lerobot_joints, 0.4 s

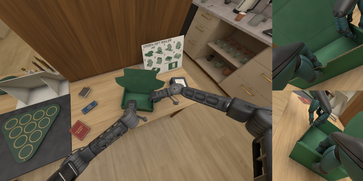R joints 80 47 -108 91 122 -38 -64, 511 -136 837, -1 6 -100, 10 99 6, 10, tips 15 34 124, 24 59 125, 7 59 125, -10 40 66. L joints 13 14 -50 114 -15 -85 52, 460 16 842, 12 0 -99, -99 -1 -12, 0, tips 14 -37 124, 24 -47 125, 5 -50 125, -10 -43 55. Torso joints 357. Base. Head 0 60. Camera 227 0 1505, 50 0 -87, 0 -100 0
{"right_j1.pos": 79.5, "right_j2.pos": 46.7, "right_j3.pos": -107.7, "right_j4.pos": 90.9, "right_j5.pos": 122.1, "right_j6.pos": -38.2, "right_j7.pos": -63.5, "right_grip.pos": 11, "right_thumb_x.pos": 15.1, "right_thumb_y.pos": 34.0, "right_thumb_z.pos": 123.9, "right_index_x.pos": 24.1, "right_index_y.pos": 59.4, "right_index_z.pos": 125.1, "right_middle_x.pos": 6.6, "right_middle_y.pos": 59.1, "right_middle_z.pos": 125.3, "right_ring_x.pos": -9.9, "right_ring_y.pos": 40.5, "right_ring_z.pos": 65.9, "left_j1.pos": 13.5, "left_j2.pos": 14.1, "left_j3.pos": -49.6, "left_j4.pos": 114.3, "left_j5.pos": -14.6, "left_j6.pos": -84.6, "left_j7.pos": 51.7, "left_grip.pos": 0, "left_thumb_x.pos": 13.6, "left_thumb_y.pos": -37.1, "left_thumb_z.pos": 123.7, "left_index_x.pos": 23.8, "left_index_y.pos": -47.5, "left_index_z.pos": 124.8, "left_middle_x.pos": 5.0, "left_middle_y.pos": -49.9, "left_middle_z.pos": 124.6, "left_ring_x.pos": -10.4, "left_ring_y.pos": -43.5, "left_ring_z.pos": 55.4, "t1.pos": 357.4, "forward.pos": 0.0, "left.pos": 0.0, "turn_left.pos": 0.0, "pan.pos": 0.0, "tilt.pos": 60.0}

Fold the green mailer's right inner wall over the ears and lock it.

{"right_j1.pos": 78.4, "right_j2.pos": 46.5, "right_j3.pos": -107.6, "right_j4.pos": 90.3, "right_j5.pos": 121.9, "right_j6.pos": -37.8, "right_j7.pos": -64.1, "right_grip.pos": 7, "right_thumb_x.pos": 15.1, "right_thumb_y.pos": 36.1, "right_thumb_z.pos": 123.9, "right_index_x.pos": 23.2, "right_index_y.pos": 57.4, "right_index_z.pos": 125.4, "right_middle_x.pos": 5.7, "right_middle_y.pos": 56.0, "right_middle_z.pos": 124.7, "right_ring_x.pos": -9.9, "right_ring_y.pos": 40.5, "right_ring_z.pos": 65.4, "left_j1.pos": 12.9, "left_j2.pos": 14.5, "left_j3.pos": -49.9, "left_j4.pos": 113.7, "left_j5.pos": -14.7, "left_j6.pos": -84.1, "left_j7.pos": 52.1, "left_grip.pos": 1, "left_thumb_x.pos": 19.5, "left_thumb_y.pos": -68.4, "left_thumb_z.pos": 109.3, "left_index_x.pos": 18.8, "left_index_y.pos": -32.9, "left_index_z.pos": 117.6, "left_middle_x.pos": 5.0, "left_middle_y.pos": -35.6, "left_middle_z.pos": 116.4, "left_ring_x.pos": -10.4, "left_ring_y.pos": -43.1, "left_ring_z.pos": 55.4, "t1.pos": 356.7, "forward.pos": -0.1, "left.pos": 0.0, "turn_left.pos": 0.0, "pan.pos": -0.1, "tilt.pos": 60.0}
